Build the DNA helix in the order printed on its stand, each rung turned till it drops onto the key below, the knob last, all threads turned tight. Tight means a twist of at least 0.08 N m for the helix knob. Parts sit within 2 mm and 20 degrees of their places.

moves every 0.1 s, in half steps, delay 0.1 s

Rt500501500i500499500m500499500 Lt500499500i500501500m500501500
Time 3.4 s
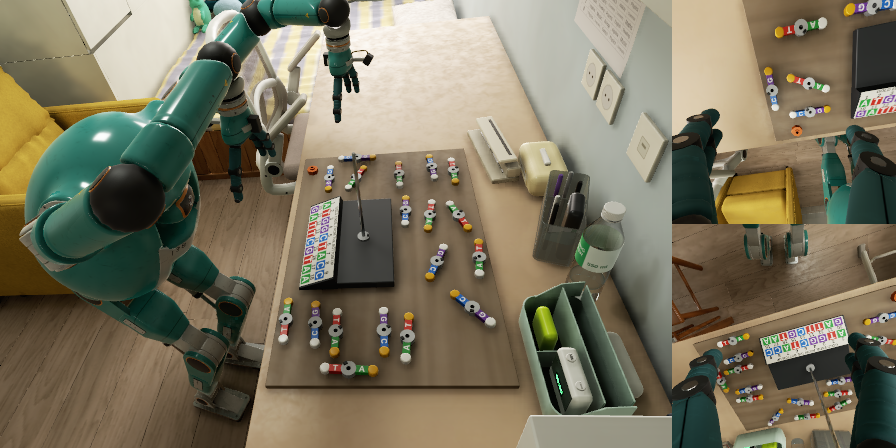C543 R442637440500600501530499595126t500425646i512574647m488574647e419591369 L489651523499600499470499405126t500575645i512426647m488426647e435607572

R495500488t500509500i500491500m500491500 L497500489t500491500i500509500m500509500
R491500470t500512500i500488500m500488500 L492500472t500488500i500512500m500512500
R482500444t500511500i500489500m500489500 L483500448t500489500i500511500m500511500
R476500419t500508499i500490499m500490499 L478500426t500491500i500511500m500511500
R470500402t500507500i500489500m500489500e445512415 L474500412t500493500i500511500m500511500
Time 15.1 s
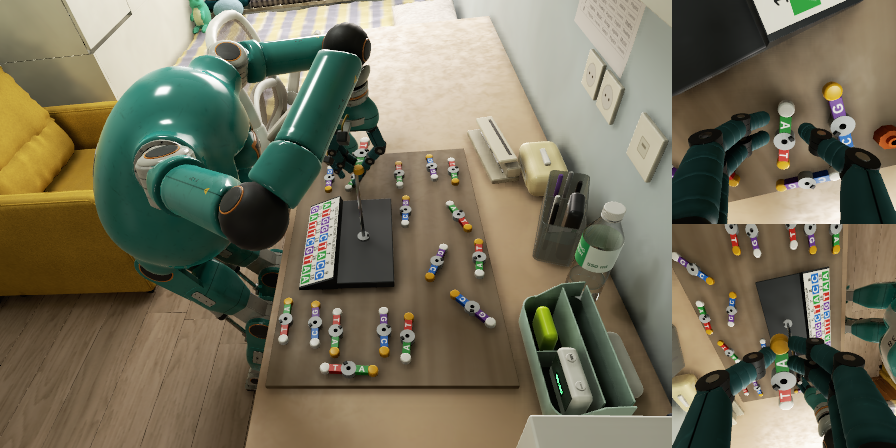C543 R496630429498600510402496521010t500483646i512511646m488510646e461600363 L486694499507600506414503551029t500524646i512477647m488477647e488636570

R485502529502500501500 L498528499
R488502519502500501500 L498524499
R493504508 L500514500
R499506502
R502508501 Lt500501500
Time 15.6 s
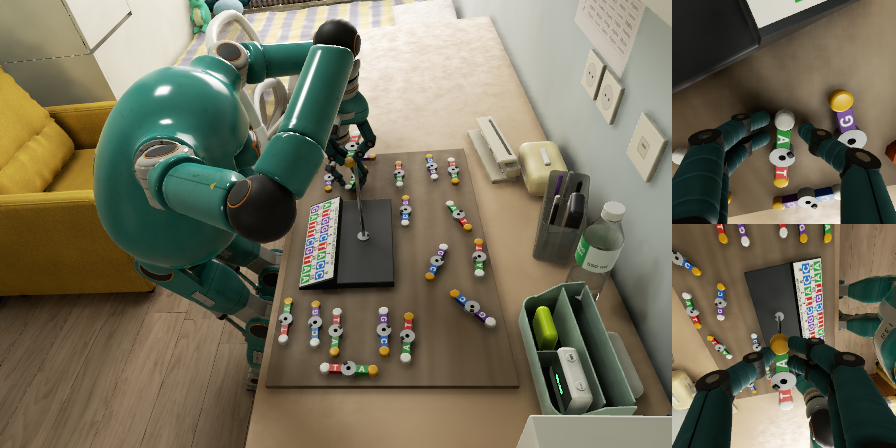C543 R492630435497599511402495520010t500483646i512511646m488510646e464599366 L486700499506600506414502550029t500523645i512477647m488477647e488640570

R502508501e498498499
R501510498e494498494
R501510498 L500506500
hold
Lt500501501
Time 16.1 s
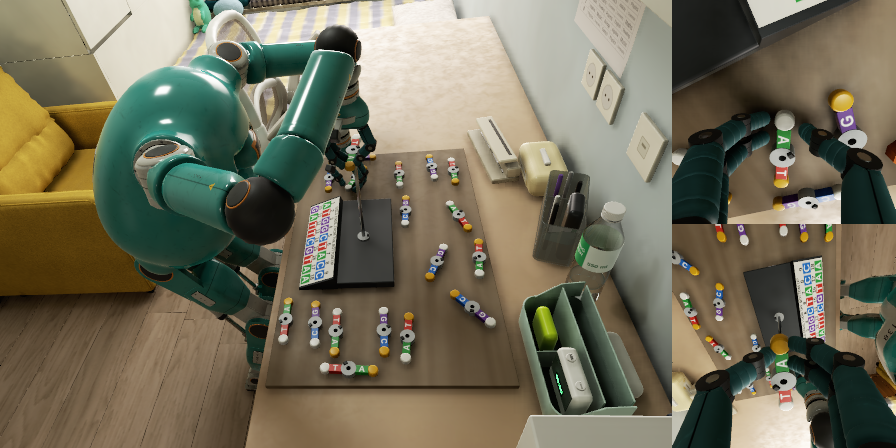C543 R492633435497599511402495520010t500483646i512511646m488510646e463600365 L486700498506600506414502550029t500524645i512478646m488477647e488640570

Li500499500
hold
R500502500 Lt500498501i500503500m500504500
R501512498 Lt500496500i500504500m500505500
R501524498500498500500 L503504499
R503540499500496500500 L503504499t500495500i500504500m500505500
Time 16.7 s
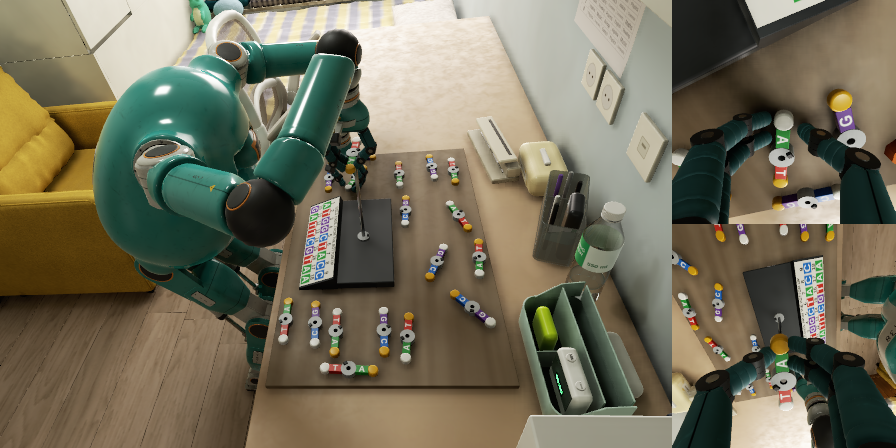C543 R492635435497599511402495520010t500483646i512511646m488510646e463600365 L485700499505600506414502550025t500522645i512480646m488481647e488640570

R503558499 Li500504500m500505500
R503578499503496499500t500516494i500487494 Li500504500m500505500
R503592499504496499500 Lt500494500i500505500m500505500
R503598499504496499500e494536487 Li500504500m500505500
R503598499502494501500 Lt500494499i500504500m500505500
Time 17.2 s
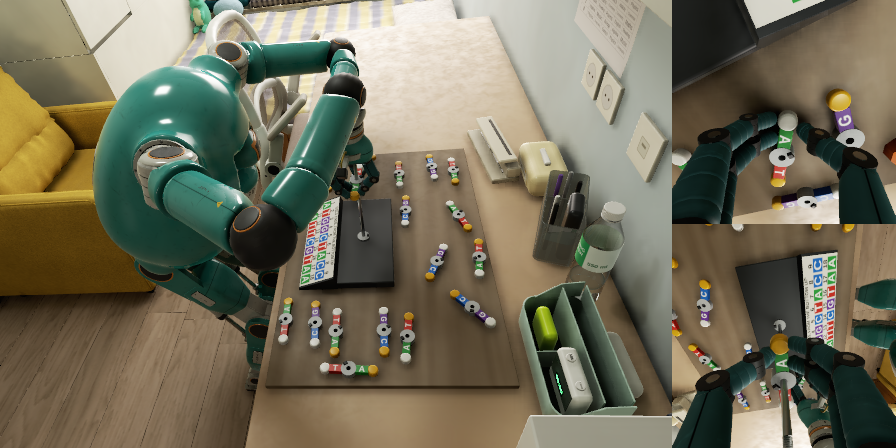C543 R492655435497599512401495516010t500483646i512511646m488510646e462609362 L485700499505600506414501550018t500522646i512485646m488487647e488640570

R503598499500494500500 Lt500493499i500505500m500505500
R503598499500494500500 Lt500492499m500501500
R503596499 Lt500497499i500505500
R503592499500496500500 Li500505500
R502574501500496500500 Lt500491497i500504498m500506498
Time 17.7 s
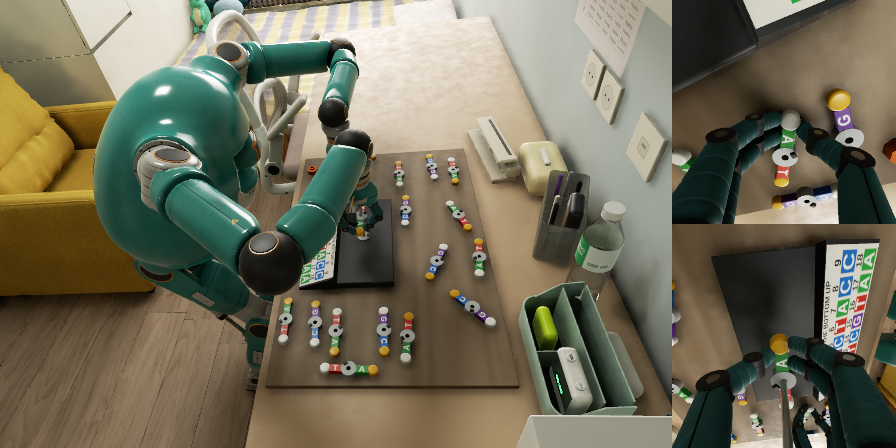C543 R492682435496599513401494512010t500483646i512511646m488510646e462621360 L485700499505600506414501550014t500522647i512490647m488490647e488640570

R502554501 Lt500484494i500507496m500510496
R500534500501498498500 Lt500478491i500510494m500514494
R501520498 Lt500480492i500510495m500511495
hold
R502502501 Lt500482493m500511495
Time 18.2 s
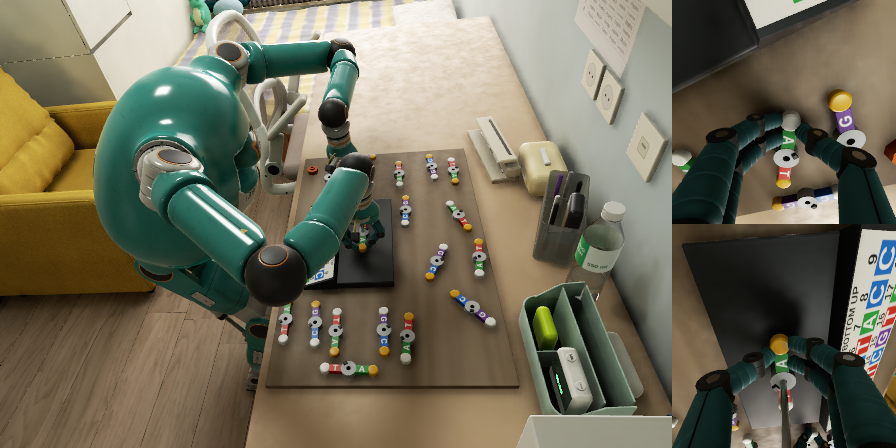C543 R493693435496599513401495509010t500483646i512511646m488510646e463628360 L485700499505600506414502550011t500520645i512491646m488492646e488640570

hold
hold
Rt500512495i500490496m500491496 L503480499
R500502500t500504499i500497499m500497499 L503454497499492497500
Rt500499500i500501500m500501500 L503438490500464500500
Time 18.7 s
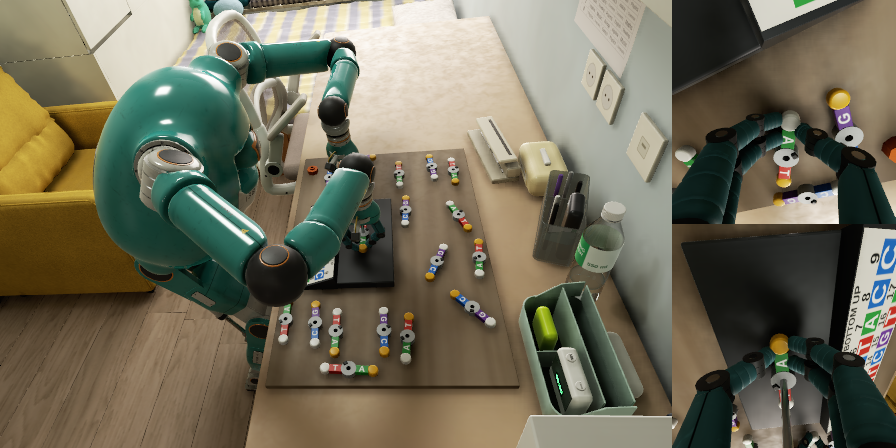C543 R493694435496599513401495509011t500483646i512511646m488510646e463628360 L486697498506600506413502550010t500519645i512491646m488492646e488639570

R499498496t500498500i500502500m500502500e497492497 L504434482500432500500
R499486483t500497500i500503500m500503500e489482490 L505438477500414500500e519456468
R496474467t500496500i500504500m500504500e476474478 L505444477500406500500e517444472
R484466446500498500500t500493499i500509500m500511500 L504446476502402501500e514456471
R473460428500496500500t500496499 L504446474500400500500e510468474
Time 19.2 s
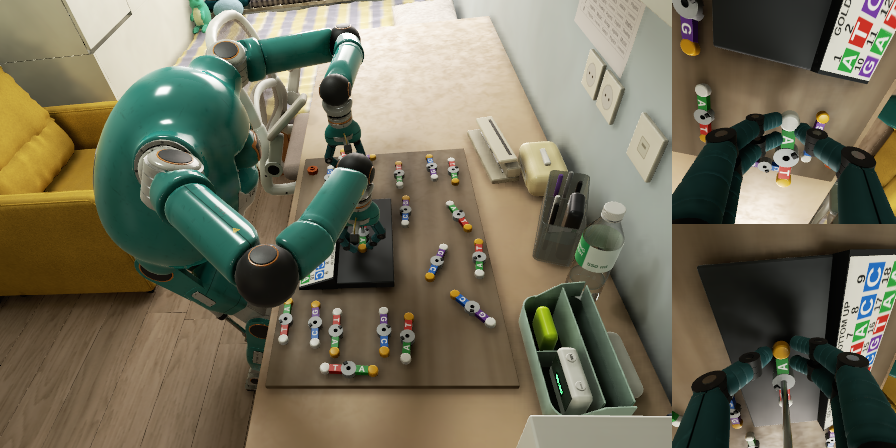C543 R492690430496599513401495509019t500478646i512515646m488514647e460625358 L487680493501600509402503480010t500519645i512491646m488492646e492628564

R460462414498496499500i500506500 L506448475500400500500e507454479
R451470404497496501500t500501500i500503500 L505448477500400500500e504442480
R448478401497494501500 L505446477500402500500e502450488
R444492398498494499500 L505448477499402502500e500460487
R446506399498494499500 L505446477500402500500
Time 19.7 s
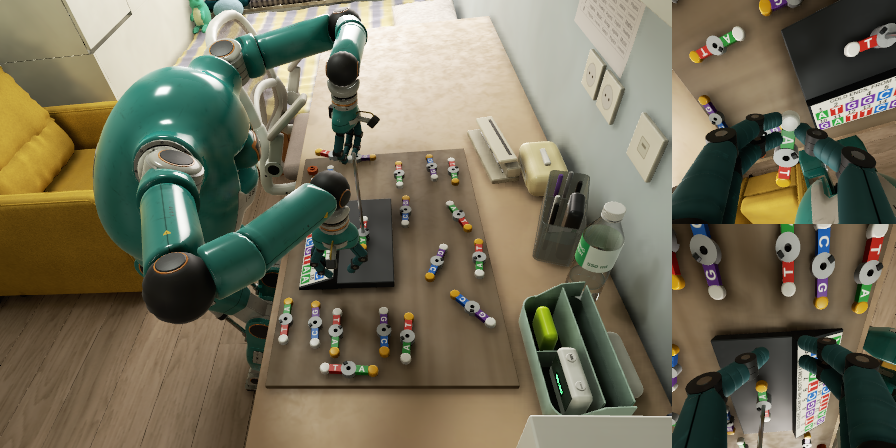C543 R480681404496599511400496505030t500476645i512522646m488523647e435611345 L488666486493600507459503409010t500519645i512491646m488492646e494616558

R448522401498494499500 L504446476500400500500
R450532406498494499500 L504448476500400500500
R455536416 L505446477502400501500
R471542447 L505448477502402501500e492452491
R488542477498498499500 L505448477500402500500e489450494
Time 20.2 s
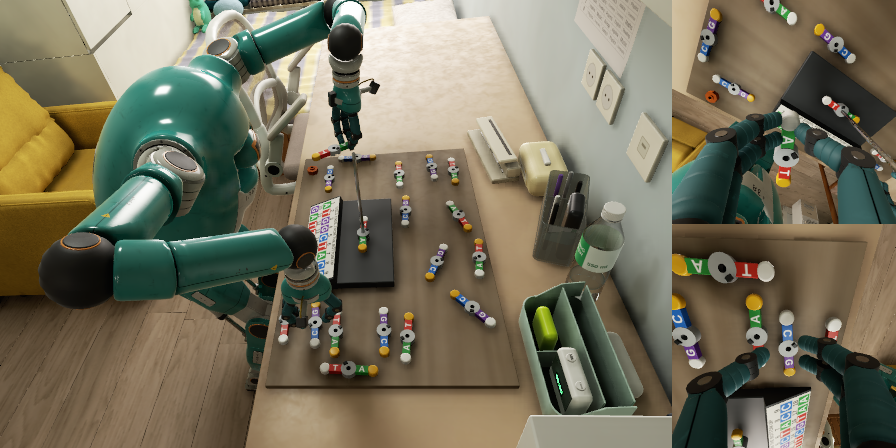C543 R466689379497600510400497501029t500476645i512523646m488523647e409597343 L489651480490600499549504413010t500519645i512491646m488492646e493605555

R498526493 L505446478500400500500t500483494i500512495m500513494e488452492
L504446476500400500500e486450491
L504448476500400500500
R499500502 L504446476500402500500
L503452470500408500500
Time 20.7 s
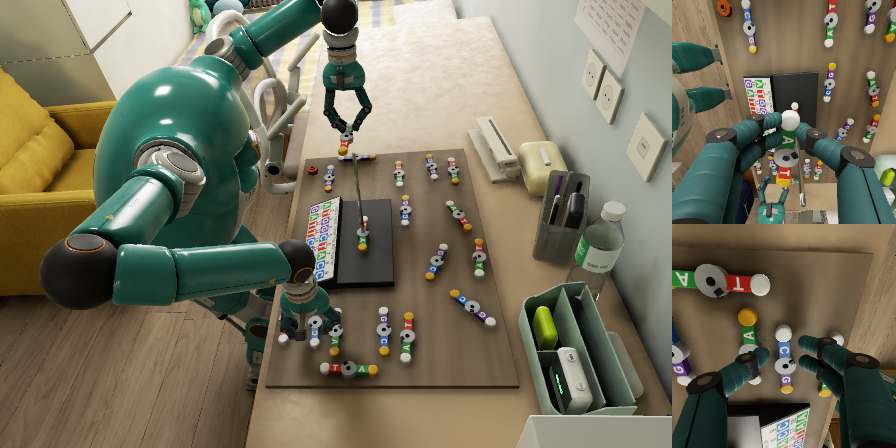C543 R466693378497600509400497500029t500476645i512523646m488523647e409598343 L490636473495600493599504490010t500519646i512491646m488492646e489591552

L506460462500416500500
L506482456500446500500
L508500456500478500500
L505506472
hold
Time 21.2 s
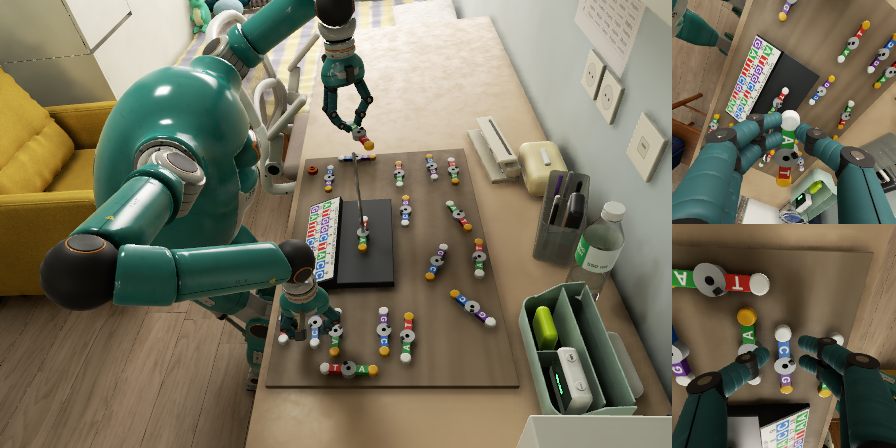C543 R466694378497600509400497500029t500476645i512523646m488523647e409598343 L492630462500600492592504540010t500519646i512491646m488492646e487583542

L500500500498500499500
hold
R501502498 L501500498
R501516498 L495500488
R500530500 L490500478502500501500
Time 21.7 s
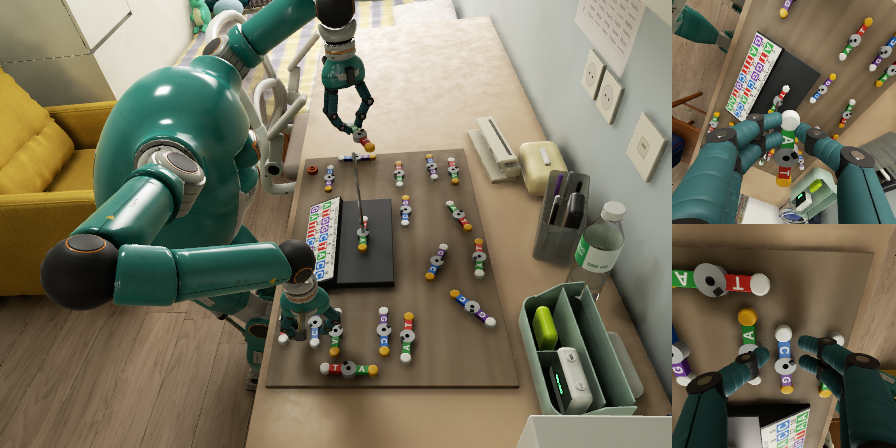C543 R466694378497600509400497500029t500476645i512523646m488523647e409598343 L492630461500600491592504540010t500519646i512491646m488492646e487583541

R500534500 L488500467
R500530500 L485500462501500503500
R500518500 L487500469
L492500479
L495504490
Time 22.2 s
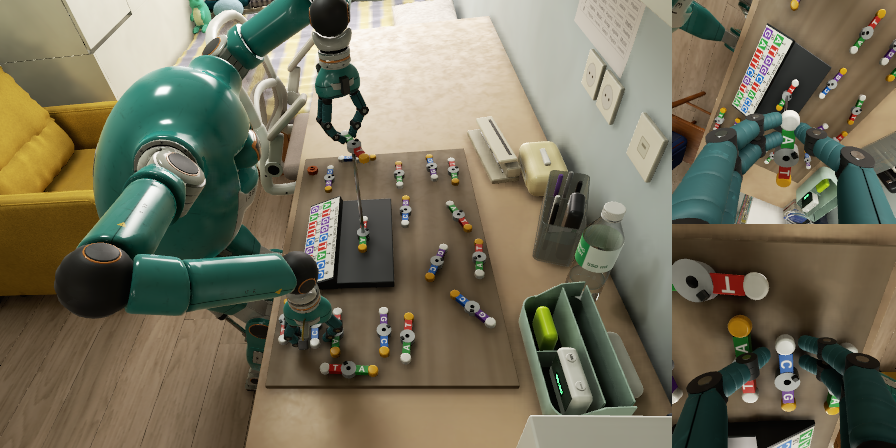C543 R466701378498600509400498500028t500477645i512523646m488523647e412601342 L488630453498600493591504540010t500519646i512491646m488492646e487582533

Rt500498500 L499506497
Rt500498501 L500508500
L500508500
L500510500
Rt500498501 L500510500
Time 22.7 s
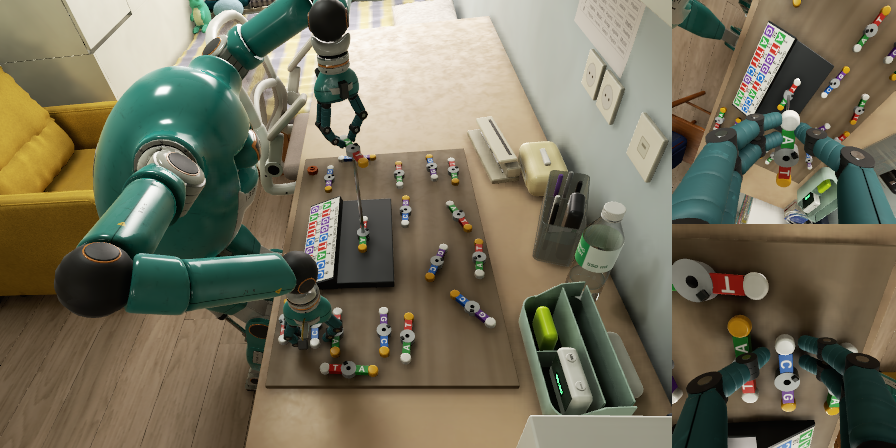C543 R466701378498600509400498500029t500477645i512522646m488523647e412601342 L488632452499600492591504540010t500519646i512491646m488492646e487583531

hold
Rt500497501
L502500501
hold
Rt500503500i500496500m500496500 L500502500
Rt500504500m500495500 L498512499498498499500
Rt500505500i500496500m500495500 L498526499496496499500
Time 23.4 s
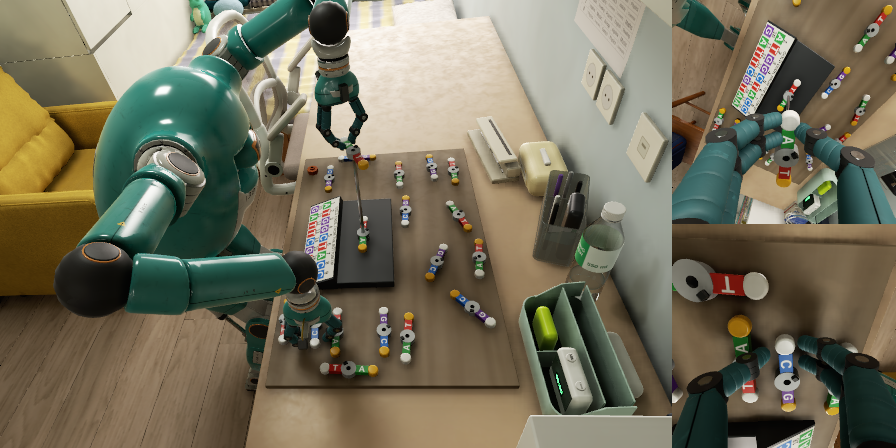C543 R466701378498600509400498500027t500477645i512521646m488522647e412601342 L488633453499600492591504540010t500519646i512491646m488492646e487584532

R497504501t500505500i500496500m500495500 L500540500496496499500
Rt500505500i500496500m500495500 L499554497498496499500e508516502
Rt500506500i500496500m500495500 L499572497497494497500
Ri500496500m500495500 L498588499497494497500
Rt500507499i500496500m500495500 L498594499496494499500
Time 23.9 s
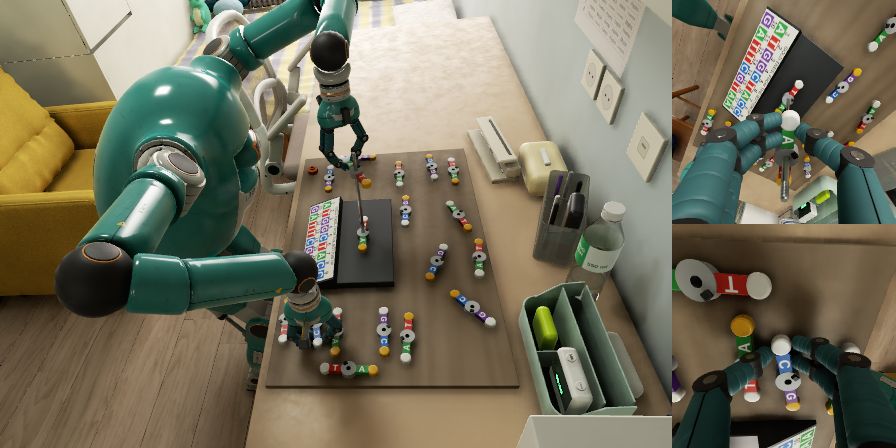C543 R466700378499600509400499500018t500480646i512515646m488515647e412601342 L487649452501599489589504545010t500519646i512491646m488492646e490588534

Rt500507499i500496500m500497500 L497596497498494499500
Rt500503499i500495500m500500499 L499594497498494499500
Rt500503499i500499500m500498499 L499592497500492500500
R494506500501500504500t500510496i500496498m500494498 L499592497500492500500
Rt500516493i500492496m500489496 L499586497500494500500
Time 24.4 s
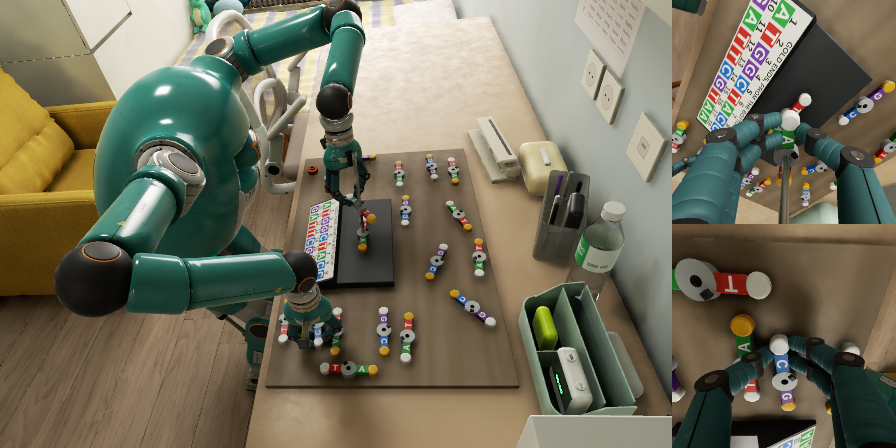C543 R466700378498600508400499500014t500481646i512512647m488512646e412601342 L487672452502599488587504550010t500519646i512491646m488492646e494601532

Rt500520492i500489495m500488495 L498568499498496499500e505530491
L498546499
Rt500517493 L500530500500498500500
Rm500488495 L500520500
L501508498500498500500
